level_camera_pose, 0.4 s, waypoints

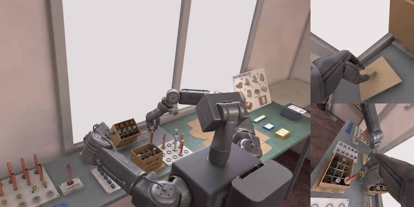R 42 753 1148, 0 100 0, -96 0 -27, 2, tips 14 29 104, 14 49 106, 5 38 53, -8 36 47, -18 35 43. L -259 888 1154, -6 100 8, 68 10 -73, 9, tips 13 -24 105, 13 -54 106, 6 -36 63, -8 -34 56, -18 -33 50. Base. Camera 952, 4 46 88, 100 -8 0
R510688537500600500404500473002t500500500i500500500m500500500r500500500l500500500 L435722538494600508568510427009t500500500i500500500m500500500r500500500l500500500 B500500500

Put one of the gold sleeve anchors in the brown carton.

R510693538500600500404500473000t502511496i501489496 Lr499500500
